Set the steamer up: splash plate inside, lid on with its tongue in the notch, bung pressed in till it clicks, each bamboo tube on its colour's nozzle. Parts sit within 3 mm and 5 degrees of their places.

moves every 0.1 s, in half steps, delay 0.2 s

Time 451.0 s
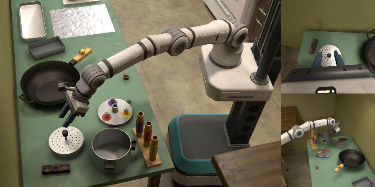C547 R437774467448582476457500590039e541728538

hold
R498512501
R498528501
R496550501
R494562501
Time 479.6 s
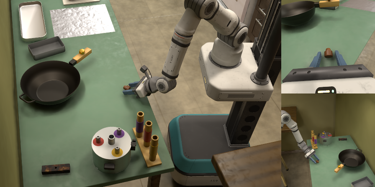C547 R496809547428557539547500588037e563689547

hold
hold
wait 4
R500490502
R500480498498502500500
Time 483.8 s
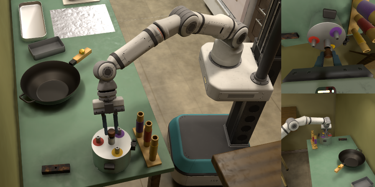C547 R484772452512581443598498518026e549707542

R500516500
R500518500502500499500
hold
R500512500
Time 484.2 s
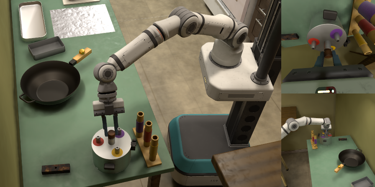C547 R484774452512581443598498518026e548708542

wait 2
R500516500
R500522500
R500528500504500499500
R500534500507500497500
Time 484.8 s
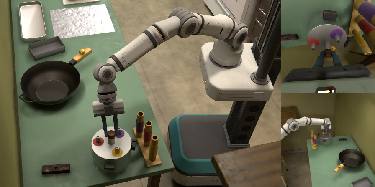C547 R484774452512581443598498518026e548708542

R500540500
R500546500507500497500
R500544500509500498500
R500548500
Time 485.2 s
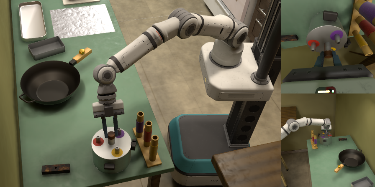C547 R484775452512581443598498518026e548709542

hold
hold
R500536500509500498500
R500526500504500499500
R502512500
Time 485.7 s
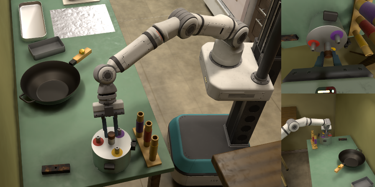C547 R484775452512581443598498518026e548709542

R502502500502500500520
R502500500
hold
hold
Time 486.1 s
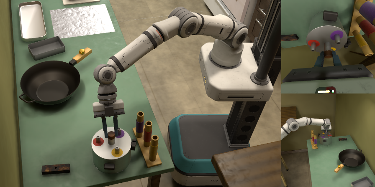C547 R484775452512581443598498518026e549708542

hold
hold
hold
hold
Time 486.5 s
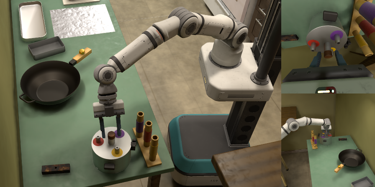C547 R484775452512581443598498518046e549708542

hold
hold
R500502500
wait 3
R500488502
R500474502
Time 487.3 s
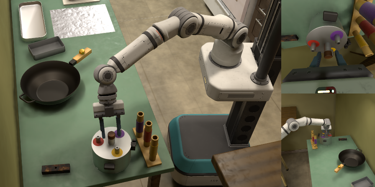C547 R484776452512581443598498518046e548708542

R500460500
R504454499502496500500
R513458499510486502500
R524466502519476505500
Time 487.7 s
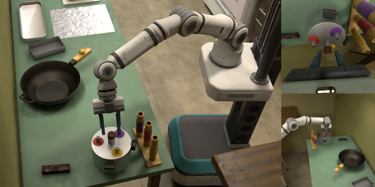C547 R484768452512582444598498519046e549707543

R535478500527464508500
R541484499532454514500
R545492500535450518500
R547496501534448520500
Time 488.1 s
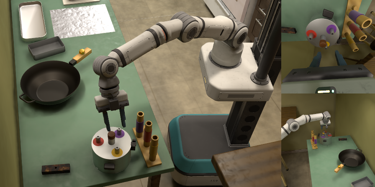C547 R491762453518591463591499542046e550714536

R547498501531448524500
R545500500529450525500
R545498500526450529500
R545500500523450532500
